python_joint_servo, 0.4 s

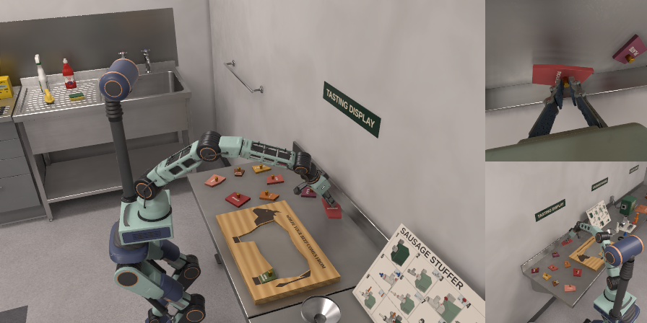R joints 31 47 17 60 11 48 -46, 762 -188 89, 53 17 -83, -31 95 0, 15. Torso joints 266. Base. Camera 155 -1556 1142, 15 85 -50, 98 -19 -2
arm.servo_j([0.539, 0.821, 0.304, 1.050, 0.199, 0.833, -0.796])
arm.gripper.move(0.015)
torso.move(0.266)
base.move(0.000, 0.000, 0.000)

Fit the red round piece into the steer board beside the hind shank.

arm.servo_j([0.585, 0.629, 0.212, 1.283, 0.221, 0.717, -0.611])
arm.gripper.move(0.008)
